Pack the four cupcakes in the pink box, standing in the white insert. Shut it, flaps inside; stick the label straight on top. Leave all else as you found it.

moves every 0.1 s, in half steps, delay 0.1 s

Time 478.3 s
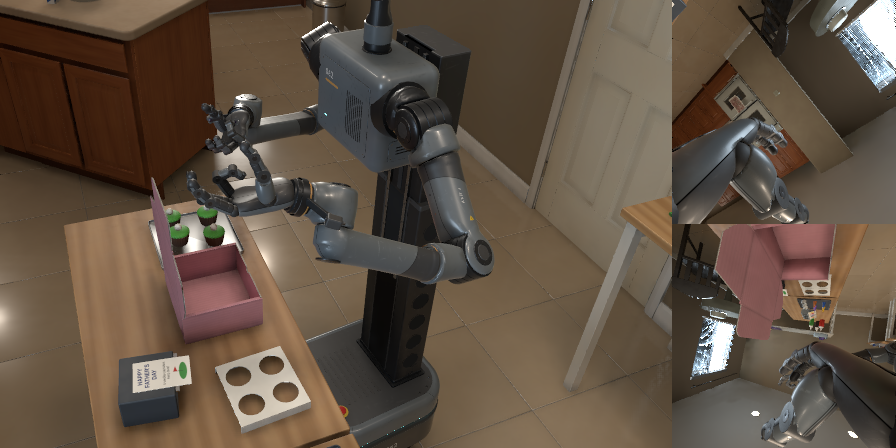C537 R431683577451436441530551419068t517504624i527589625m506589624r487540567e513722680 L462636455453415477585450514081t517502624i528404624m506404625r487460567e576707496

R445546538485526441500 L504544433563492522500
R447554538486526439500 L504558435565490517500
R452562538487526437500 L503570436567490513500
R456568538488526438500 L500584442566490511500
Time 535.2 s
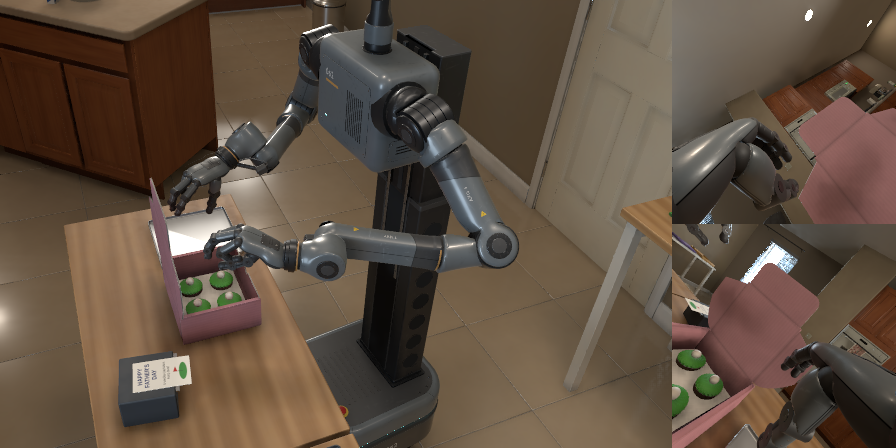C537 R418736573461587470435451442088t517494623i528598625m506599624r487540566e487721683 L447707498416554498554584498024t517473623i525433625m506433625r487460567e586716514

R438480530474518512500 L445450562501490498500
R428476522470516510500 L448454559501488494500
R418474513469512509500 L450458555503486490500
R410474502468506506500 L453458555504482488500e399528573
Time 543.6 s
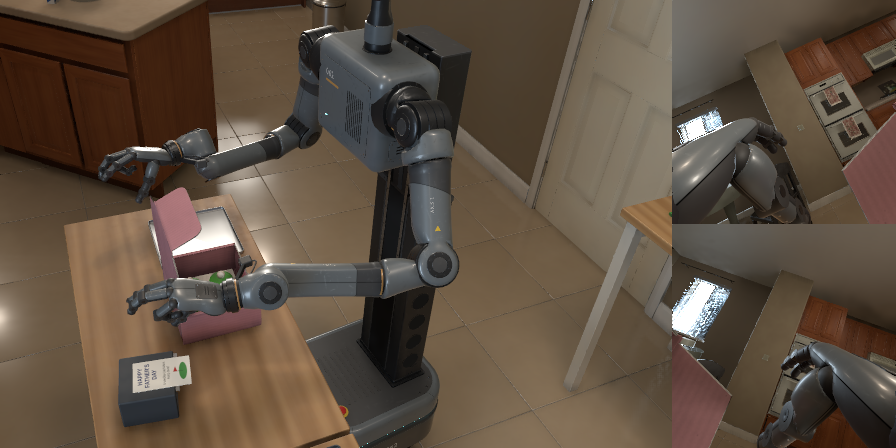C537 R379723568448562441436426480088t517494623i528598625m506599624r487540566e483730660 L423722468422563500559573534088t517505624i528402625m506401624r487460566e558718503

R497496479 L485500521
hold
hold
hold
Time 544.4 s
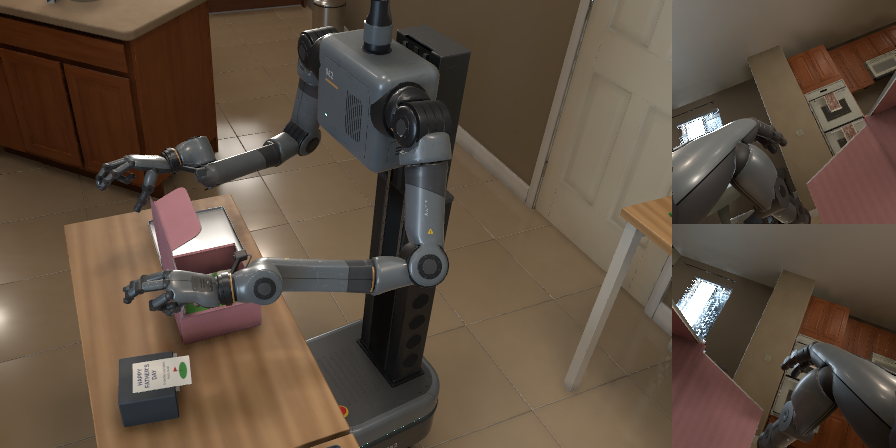C537 R382724562447562441436426480088t517494623i528598625m506599624r487540566e486732655 L420723477421561500558574534088t517505624i528402625m506401624r487460566e556723510

R540500500e534502504 L524498532
R544500502e530502511 L528500529
R542500501500500500500e527500518 L530500530
R544498497e530498513 L527500536
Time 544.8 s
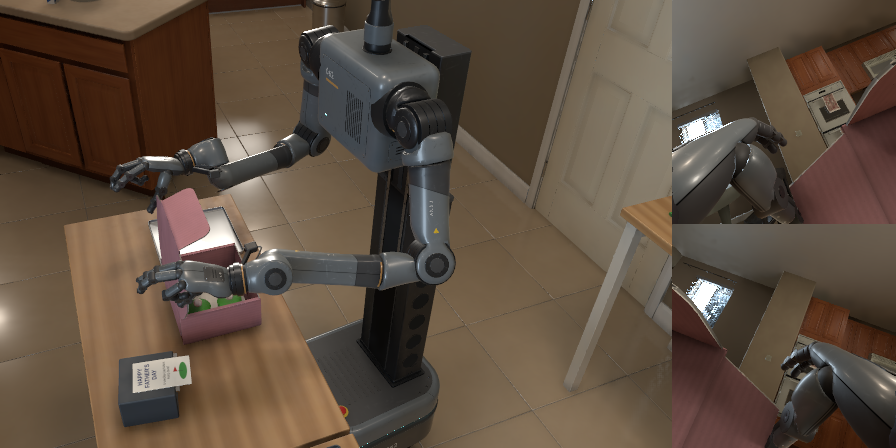C537 R391724562447562442436426480087t513494623i528598625m506599624r487540566e492732657 L426722482421562500558574534087t513505623i528402625m506401624r487460566e562725515

R548498488t505500501e531500504 L523500543t505501500
R547498481497500496500t507500501e525500499 L518498549504500500500t507501501
R538500468496502489500t507501501e507502490 L503498553511498496500t509500501
R523502458493502483500t503503500i500498500m500497500e482502487 L486502551517498493500t506496501i500502500m500503500
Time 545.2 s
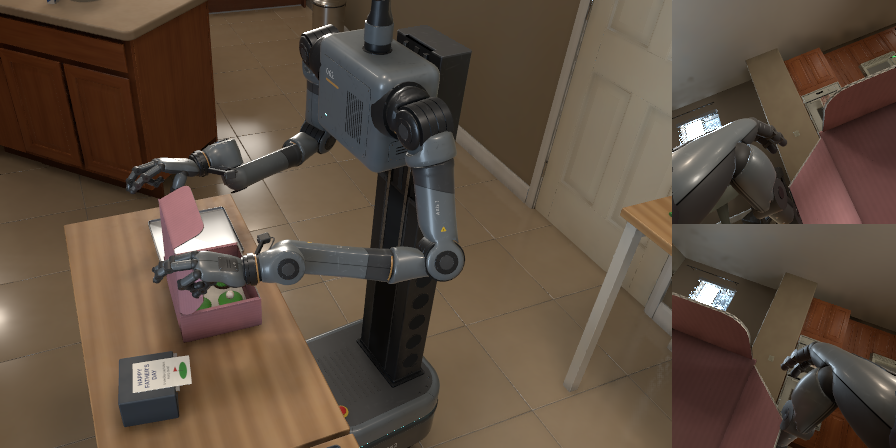C537 R401724559450563441433428480088t517494624i528598625m506599624r487540566e496732659 L430722492422563501559573536089t515507623i528402625m506401624r487460566e566727521

R513504455491496478500t500508500i499492500m500494500e460500496 L476504544522504491500t502490500i499508500m500505500
R509508460492488476500t500509500i500496500 L473506536525512490500t500490500i499505500m500505500
R511508465494480481500t501504500i500496500m500494500 L479508528520518492500t500496500i500504500m500505500
R515506474496476489500t503504500i500496500m500495500 L492508525512522495500t502497500i500503500m500505500
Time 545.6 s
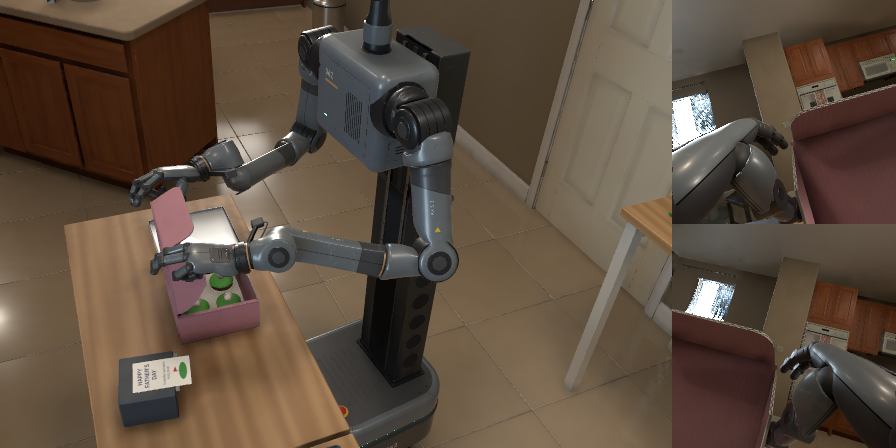C537 R404726550465566434425438477073t514502624i528593625m506592624r487540566e486731660 L425724500427566518567562541074t515498623i528408625m506407624r487460566e563725515

R521506486497476496500t503505500 L504508524504524500500t502493500m500503500
R525506495496476503500t503516500i499492500m500493500r500500497 L512508521499524506500t503484500i500507500m500506500r500500497
R529508501496478507500t503524499i499488500m500488499 L520510519496522507500t503476498i499511500m500511499
R534512504497482510500t503497500i500501500m500501500r500500501 L526510520496520507500t503505500i500499500m500501500r500500501
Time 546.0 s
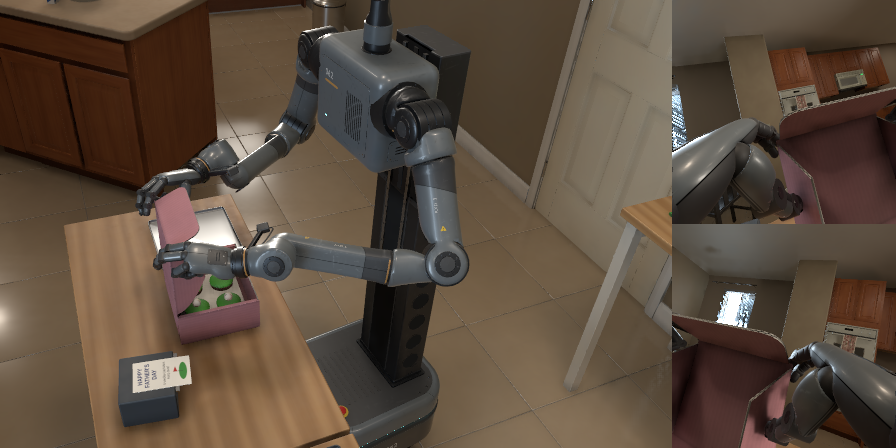C537 R409727548477565428431437465054t515513624i527584625m506584624r487540564e480728668 L428726506430565531572564528055t515486623i527414625m506415624r487460564e567715502

R535514506497486510500t503490500i501506500 L530516521495516506500t503512500m500496500
R535516506500486509500t503485500 L530518521492514507500t503517500
R534522508503484513500t503490499 L530520521489516508500t503511499i500498499
R536524509503482517500t503494499i500500499 L530522521487518509500t502506500
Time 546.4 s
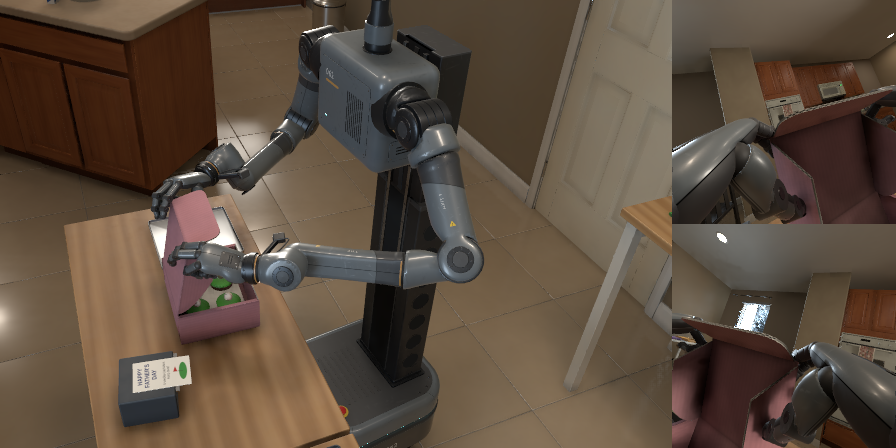C537 R417731550480563425441431457070t517502623i527590625m506589624r487540567e484727672 L434729510431563535571569515072t517499623i528410625m506411624r487460567e573709497

R536526509504478520500t502497500i500499500 L531526522484522510500
R537526507504476522500t500504501i500499500m500498500 L531528522481524511500t501500500
R536530509506476523500t500511501i500498501m500496500r500500498 L531530518477526511500t500495501i500504501m500502500
R534536512506476523500t500515501i500496501m500495500r500500497 L530534515477524511500t500488501i499507501m500504500r500500498
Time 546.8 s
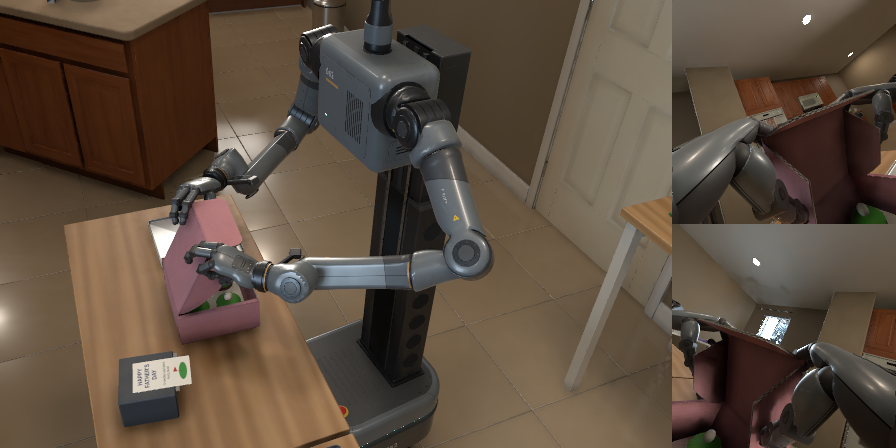C537 R425737552482563425462425446069t517502624i527589625m506587624r487540566e486725677 L441735515432563537565575492074t517501623i528410624m506411624r487460567e574700490

R530538515508478524500t500509500i500497500m500498500 L530538511477522511500t500482501i499509501m500507500r500500497
R523538516508480524500i500497500m500498500r500500497 L530538508478522509500t501488500i500505500m500504500
R513522511504488513500i500497500m500498500r500500497 L516524504487514504500t501492500i500506500m500504500r500500497
R503508504t501502500i500497500r500500497 Lt501497500i500506500m500503500r500500497
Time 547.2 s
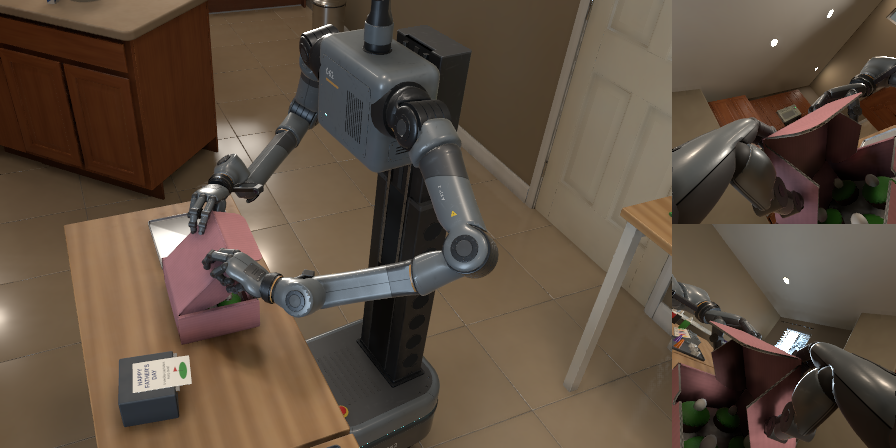C537 R430744555482564425482423438059t516509624i527587625m506584624r487540562e486723680 L447742517433564537557577472057t516489624i527415625m506417624r487460564e573696487

Rr500501498 L500500500t501499500r500500497
Rt501501500r500501500 Lt501500500m500501500r500500497
R499498502i500499500r500500501 L501500498i500503500r500499499
R491496518t500501500i500501500 L509504491t500499500i500501500r500500501
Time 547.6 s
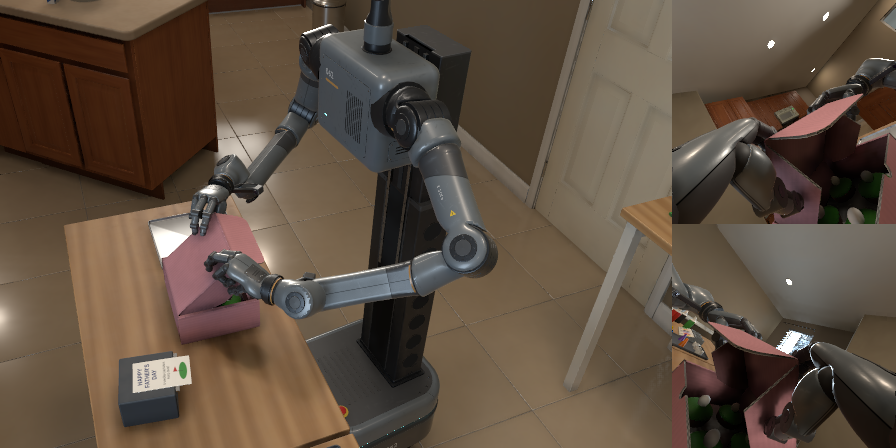C537 R430744555483564426482424438058t516509624i527585625m506583624r487541561e486723680 L447742517433564537558577472056t516490624i527416625m506419624r487459560e573696487

R486488533500502500500t499500500m500501500r500499500 L515508483t500499500i500499500m500499500
R488458532502508501500t500497500i500503500m500504500 L519510480t500501500i500498500m500498500
R489424526504514502500t500493500i501507500m500509500r500500502 L518510482t500502500i500498500m500497500
R492408521504516502500i500505500r500500504 L511508487t500503500i500499500m500496500
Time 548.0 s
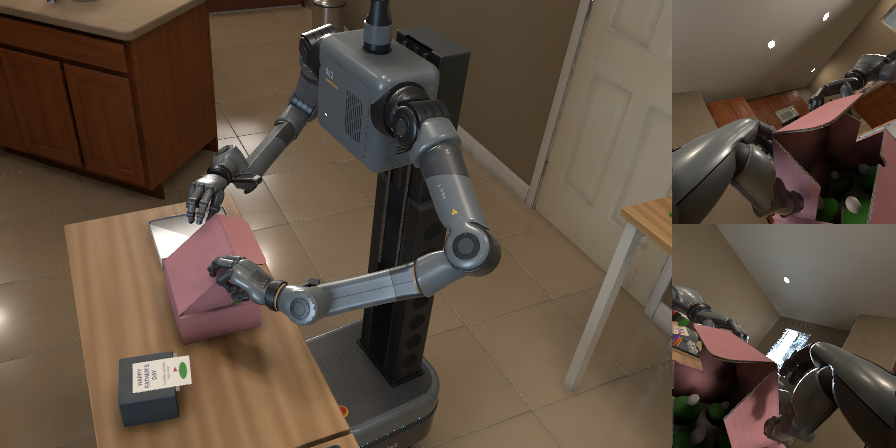C537 R427735562478565428479424438064t516507624i527589625m506587624r487540562e485718687 L450744513433564537558577472060t516490624i527411625m506417624r487460561e574694487

R496408516504518502500r500500504 Lt500506500i500497500m500492500r500500501
R508412506504522500500r500500503 L501500498t501506500i500497500m500492500r500500503
R524418492504526500500t501500500i500499500m500499500r500500502e462476513 Lr500500504
R551448470505528498500t501504500i500500499m500498500r500500501e476510481 Lt501503500
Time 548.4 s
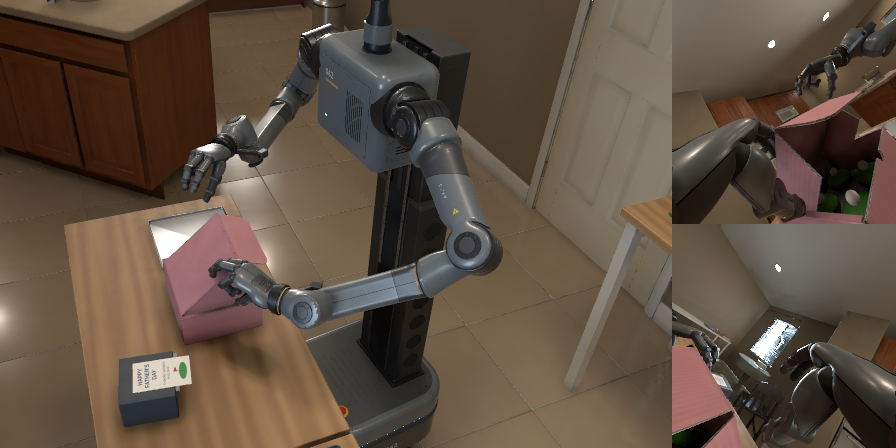C537 R429715563467568434469426440072t516503624i528591625m506591624r487540566e478711694 L451744512433564537558577472072t517496624i528407625m506409624r487460564e575694487

R570476454505528498500t501508500i500498500m500496500r500500498 Lr500500502
R579492445506528496500t500501500i500501500m500499500r500500501 L500500500
R578502443506528496500t500497500i500499500r500500501 Lr500500501
R565518445507528495500e548562399
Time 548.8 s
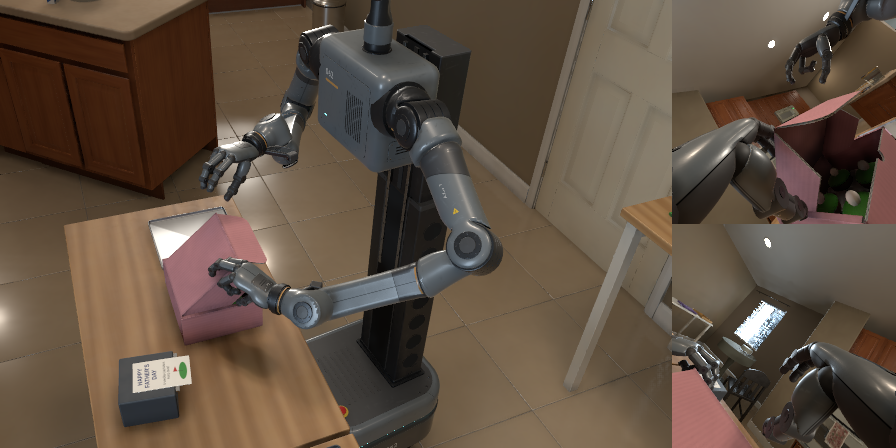C537 R445713553455571446454430446067t517506624i528591625m506589624r487540567e483724677 L451744512433564537558577472074t517498624i528406625m506408624r487460566e575694487

R550532449507530495500m500501500e549548402 Li500501500
R533546452508530493500
R522550455508528493500
R513532473504516496500 Li500501500
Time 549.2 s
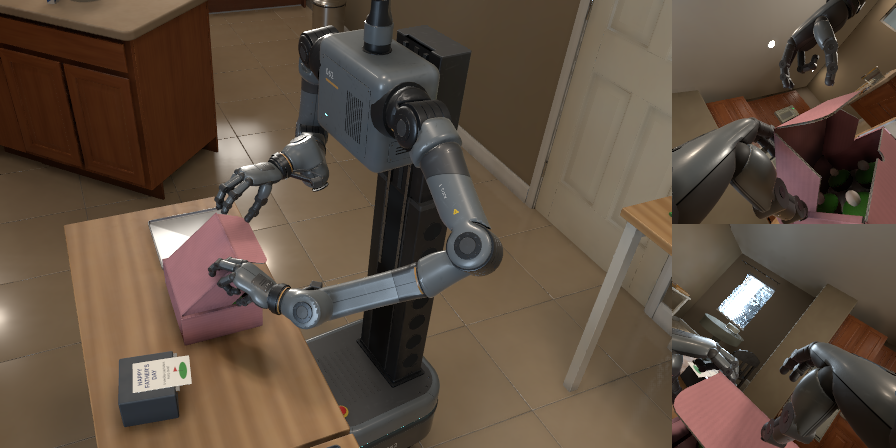C537 R452721543449576459441434453069t517504624i527590625m506590624r487540567e491731661 L451744512433564537558577472074t517498624i528406625m506408624r487460566e575694487

hold
hold
Li500502500
hold
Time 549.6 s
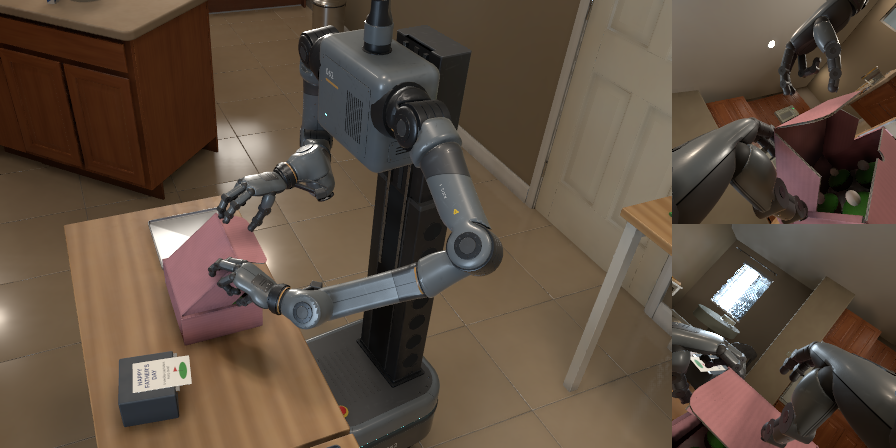C537 R453723542448577462438436455069t517504624i527590625m506590624r487540567e495733655 L451744512433564537558577472074t517498624i528407624m506408624r487460566e575694487

hold
R501514494500502500500 Li500501501
R499526488500504500500
R496528489
